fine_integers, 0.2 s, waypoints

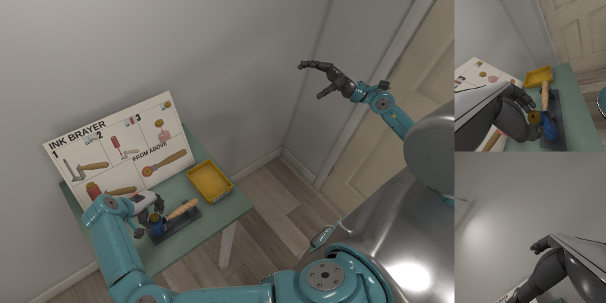R 466 -191 419, 30 95 4, 93 -30 19, 96, tips 15 -12 123, 21 106 124, 4 106 125. L 491 355 124, -15 -9 -99, -54 84 0, 36, tips 15 -21 125, 24 -72 126, 6 -72 125. Base. Camera 77 450 976, 45 -40 -80, -60 -80 6
46584,-19066,41871,-13245,-11886,-15896,9600,1502,-1200,12308,2122,10562,12426,404,10632,12533,49105,35512,12418,8290,-28564,708,3620,1471,-2102,12451,2361,-7202,12550,619,-7242,12528,0,0,0

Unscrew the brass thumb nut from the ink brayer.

46579,-19061,41874,-13240,-11886,-15894,9600,1500,-1198,12308,2123,10560,12426,403,10630,12534,49154,35502,12279,4426,-30276,122,3620,1465,-2088,12451,2358,-7239,12578,614,-7196,12535,-1,-3,-1
